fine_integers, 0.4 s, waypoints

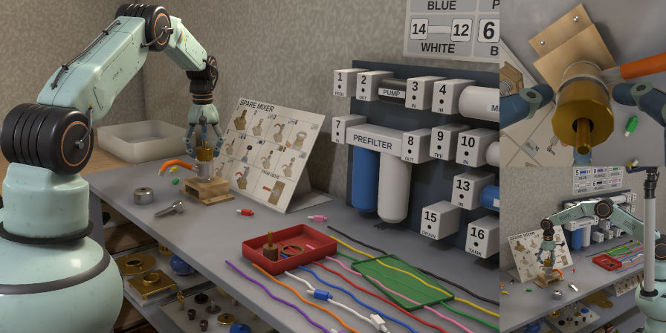R 546 318 143, 1 1 -100, -39 92 0, 60, tips 0 -38 146, 33 19 146, -33 19 147. Base. Camera -345 -907 547, 63 72 -29, 75 -66 -1
54619,31838,14273,-6194,30732,87,6014,0,-3787,14618,3315,1910,14650,-3316,1872,14652,0,0,0

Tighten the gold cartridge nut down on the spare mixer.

54615,31844,14270,110,31424,75,3230,0,-2069,14225,1287,759,14059,-1315,755,14065,7,4,0
